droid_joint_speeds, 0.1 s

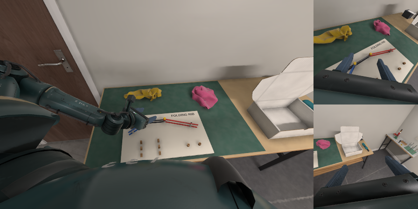R joints 153 11 71 112 85 101 -150, 214 -577 568, 87 -11 -48, 12 -90 43, 110. L joints 73 67 -123 130 -17 -51 -78, 417 221 154, 79 -21 -58, -25 -97 0, 70. Torso joints 488. Base. Head 24 48. Camera 101 32 634, 61 27 -75, 41 -91 0

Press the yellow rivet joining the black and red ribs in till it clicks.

done
